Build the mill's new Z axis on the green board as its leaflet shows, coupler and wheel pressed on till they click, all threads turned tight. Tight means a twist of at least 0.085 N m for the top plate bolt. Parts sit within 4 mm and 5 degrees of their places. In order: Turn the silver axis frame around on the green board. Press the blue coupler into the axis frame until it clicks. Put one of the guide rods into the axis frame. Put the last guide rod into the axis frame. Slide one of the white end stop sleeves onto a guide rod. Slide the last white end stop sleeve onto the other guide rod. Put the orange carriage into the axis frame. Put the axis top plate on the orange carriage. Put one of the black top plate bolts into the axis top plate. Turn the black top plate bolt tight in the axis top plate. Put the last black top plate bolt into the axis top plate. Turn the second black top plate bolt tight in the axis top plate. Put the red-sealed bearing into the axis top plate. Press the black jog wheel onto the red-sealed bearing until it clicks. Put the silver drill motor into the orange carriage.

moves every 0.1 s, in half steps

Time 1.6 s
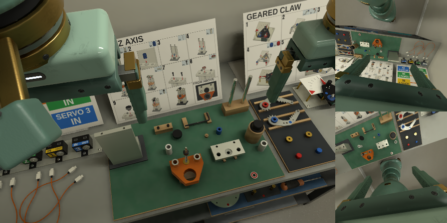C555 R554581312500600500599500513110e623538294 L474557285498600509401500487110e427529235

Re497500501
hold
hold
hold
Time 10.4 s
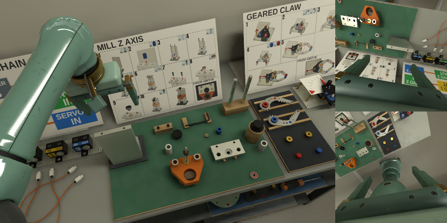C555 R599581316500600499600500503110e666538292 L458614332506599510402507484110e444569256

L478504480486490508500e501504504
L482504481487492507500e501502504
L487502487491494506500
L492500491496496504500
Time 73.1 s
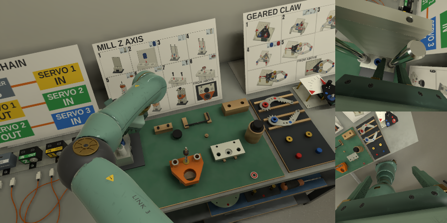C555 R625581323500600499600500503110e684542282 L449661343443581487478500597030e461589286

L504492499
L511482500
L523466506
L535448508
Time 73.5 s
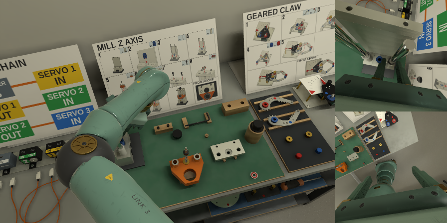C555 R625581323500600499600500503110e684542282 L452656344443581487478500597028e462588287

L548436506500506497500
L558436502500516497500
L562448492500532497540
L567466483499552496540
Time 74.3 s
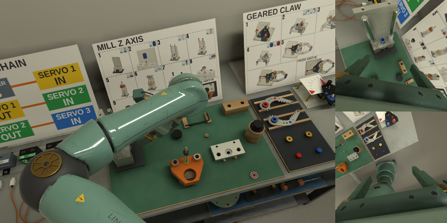C555 R625581322500600499600500503110e684542282 L479643337451584523542500591110e454582278

L569516459496570496500
L569522456494570494500
L566528456494568494500
L563534456494568494500
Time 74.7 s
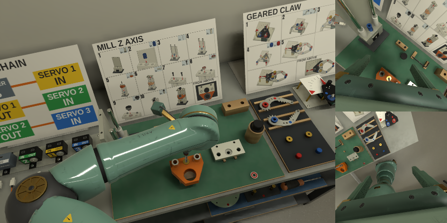C555 R625581322500600499600500503110e684542282 L493648328470587540581501559110e449586270

L560542458494566497500
L553550463494562497500e489516474
L539552471496548496500
L521542482497526497500
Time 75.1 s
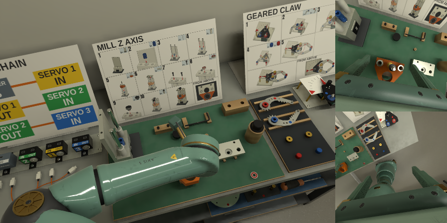C555 R625581322500600499600500503110e684542282 L502658321488589545597501524110e447590265

L509528492
L503512497500502500500
hold
hold
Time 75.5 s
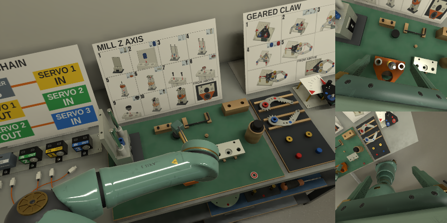C555 R625581322500600499600500503110e684542282 L503661320489589545598501522110e447591265

hold
L499508496
L499518493501500499500
L499534493
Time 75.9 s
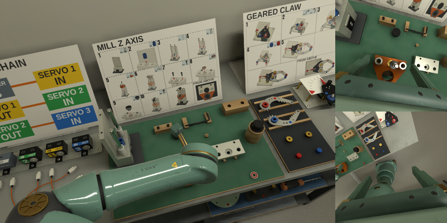C555 R625581322500600499600500503110e684542282 L503662319490589545598500522110e447592265

L499544496503500500500
L501544499
L501534499
L501524499
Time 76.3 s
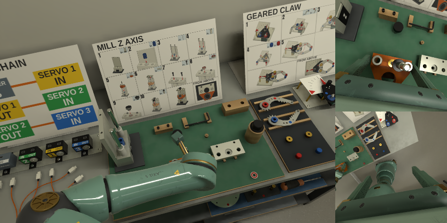C555 R625581323500600499600500503110e684542282 L503672319490588546598500522110e448596266

L499516499
L499508499
hold
hold
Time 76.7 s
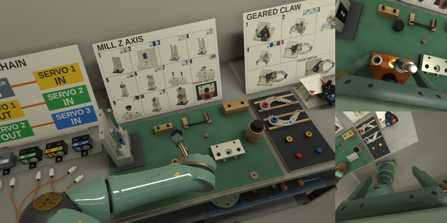C555 R625581322500600499600500503110e684542282 L503673319490588546598500522110e448597266

L500500500500500500460
L500500500500500500460
L499500499500500500460
L499500499500500500490
L499498499500500500490
L500498500500500500490
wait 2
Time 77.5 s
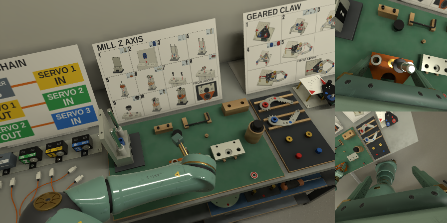C555 R625581322500600499600500503110e684542282 L503673319490588546598500522100e448597266

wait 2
L499488499
L499474499
L499458499
L497446500500496500500
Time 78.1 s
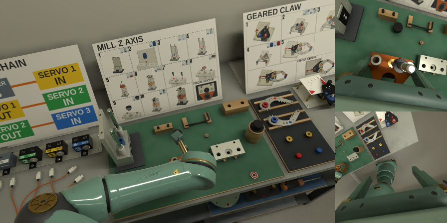C555 R626581323500600499600500503110e684542282 L503669319490588546598500522100e447595265

L487434504500486500500
L476426507500476500500
L466430511500464500500
L460436514500454500500
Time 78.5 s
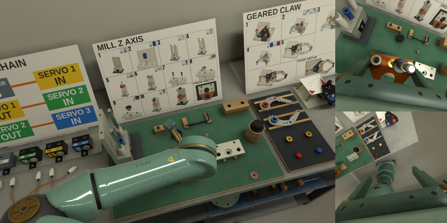C555 R625581322500600499600500503110e684542282 L498655320483588543593499537100e446590263

L456440515500450503500
L453442515500450503500e504466516
L450444515500450500500
L450446515500450500500
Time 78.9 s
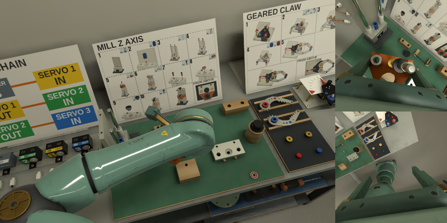C555 R625581323500600499600500503110e683542282 L490645323470588536577500564100e446584265

L450448515499450501500
L447448515499450501500
L447450515500450500500
L447452515501450501500
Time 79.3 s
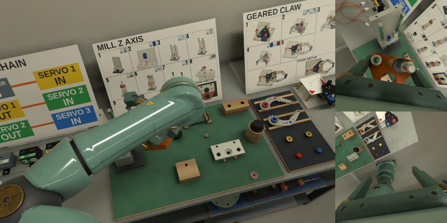C555 R625581323500600499600500503110e683542282 L478634327459589521545500589100e447579267

L446454516501450501500
L446454516500450500500
L445456518499450501500
L445460518499450501500
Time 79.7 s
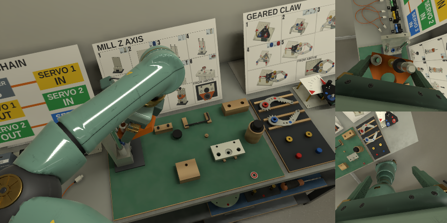C555 R625581322500600499600500503110e683542282 L466625330454589504511501599100e449574270

L443466519501452501500
L443474519501456501500
L452494516500470500500
L466514511500484500500
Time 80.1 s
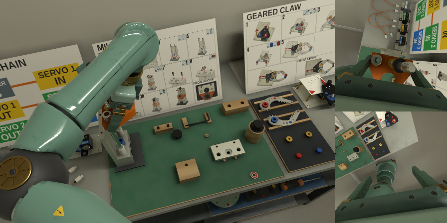C555 R625581322500600499600500503110e683542282 L455620335455589490480501598100e452571273

L482526504501494501500
L494524500
L501516499
hold
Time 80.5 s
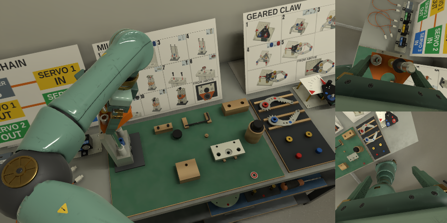C555 R625581322500600499600500503110e683542282 L452625335454588489478500597100e452573274

hold
hold
L501504499
L501512499
L501516499
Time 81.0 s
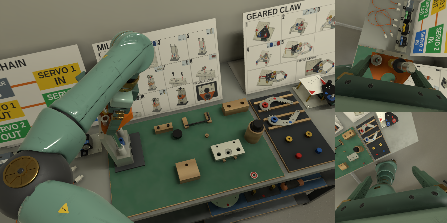C555 R625581322500600499600500503110e683542282 L452627335455588489478501597100e452574274

L499512499
L501510499
L501510499
L501514499
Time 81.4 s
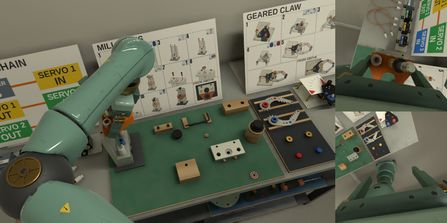C555 R625581322500600499600500503110e683542282 L452630335454588489478501597100e452575274

L500518500
L501528499
L501538499
L501546499
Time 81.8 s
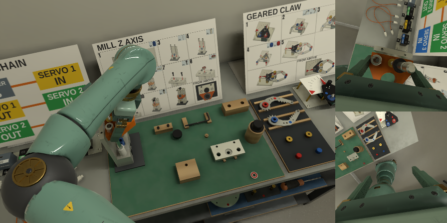C555 R625581322500600499600500503110e683542282 L452636335454588489478501597100e452578275

L500548497
L500546497
L500540497
L501532499
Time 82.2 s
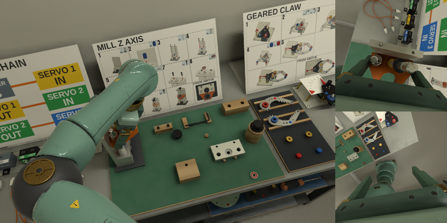C555 R625581323500600499600500503110e683542282 L452647335454588489478500597100e452582275

L501522499
L501518499
L501514499
L501514499
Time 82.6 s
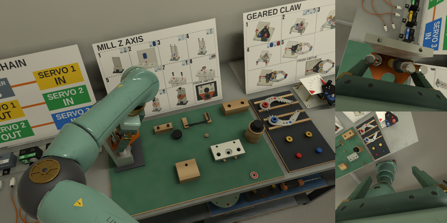C555 R625581323500600499600500503110e683542282 L452651335454588489478500597100e452584276

L501514499
L501514499
L501512499
L501506499
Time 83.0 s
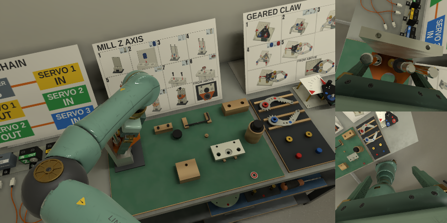C555 R625581323500600499600500503110e683542282 L452655335454588489478500598100e453586276

hold
hold
L500500497499500501510
hold
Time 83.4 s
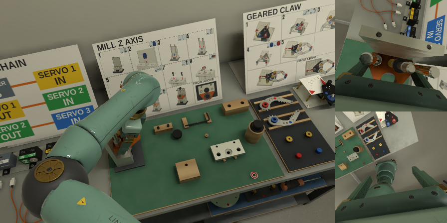C555 R625581322500600499600500503110e683542282 L452655335454588489478500597108e453586276

hold
L500500500
L500498500
L506488500
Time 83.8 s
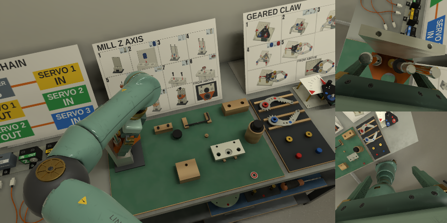C555 R625581322500600499600500503110e683542282 L452655335453588489478500597110e453586277

L513476502
L524456505
L534440506
L545436506500504500500
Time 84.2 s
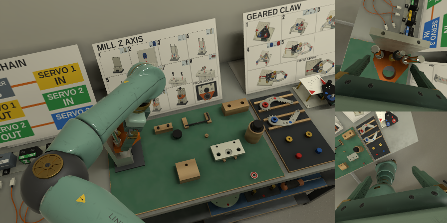C555 R625581322500600499600500503110e683542282 L457647336454588489478500598110e454582278

L555446505499512499500
L576466504499532499500e511476511
L595486500500550497500
L606502497500560497500
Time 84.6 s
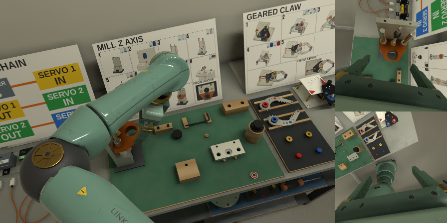C555 R625581323500600499600500503110e684541282 L472639337453588499499500600110e456578280

L608514496500564497500
L608520496500564497500
L609524495499564496500
L608530493499564496500
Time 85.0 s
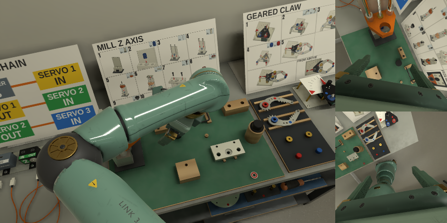C555 R625581323500600499600500503110e684542282 L492642336458589517539500592110e459581284

L609534492499566496500
L606538492499564499500
L605542490499564499500
L605548490499566496500
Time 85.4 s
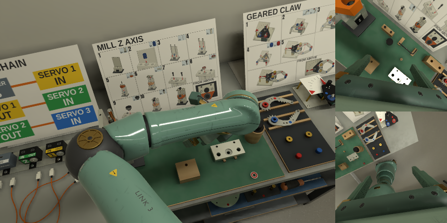C555 R625581322500600499600500503110e684542282 L517651334473590534580501560110e466588290

L599552490499564496500
L585558490499554499500
L568558493499540499500
L543548495500522497500
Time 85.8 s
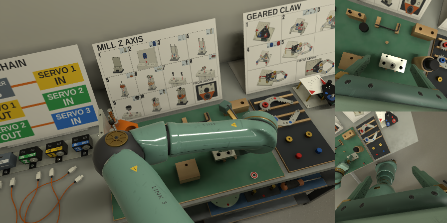C555 R625581322500600499600500503110e684542282 L534661332487591540596501528110e473598294

L520534497500508497500
L504518499
hold
hold
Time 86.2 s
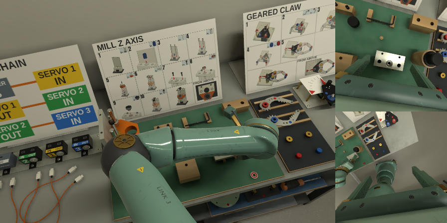C555 R625581322500600499600500503110e684542282 L538667332491591540598500522110e474601294

hold
L499508501
L497518503501500501500
L497534500
L497546500
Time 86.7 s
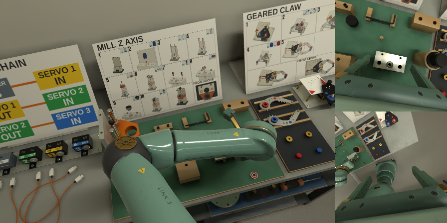C555 R625581322500600499600500503110e684542282 L537671332491591541598500522110e474604294

L500542500
L500532500
L500524497
L499518499
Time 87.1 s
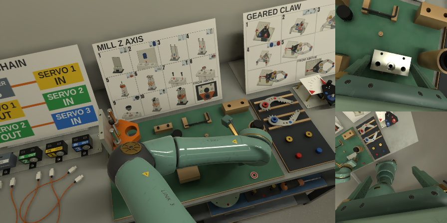C555 R625581322500600499600500503110e684542282 L537678332490591541598500522110e475608293

L500508500
hold
hold
L500500497500500500460
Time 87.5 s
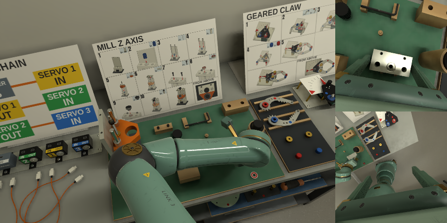C555 R625581322500600499600500503110e684542282 L537679332491591541598500522110e476609293

L500500497500500500460
L499498499500500500460
L500498500500500500490
L500498500500500500490
L500498500500500500490
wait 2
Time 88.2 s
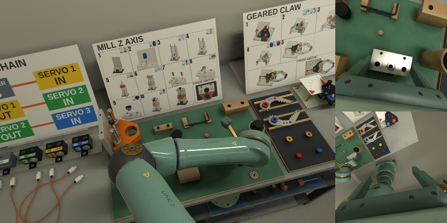C555 R625581322500600499600500503110e684542282 L537679332491591541598500522100e476609293

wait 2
L501486499
L497470500
L480444500501492501500
L460426502500480500500
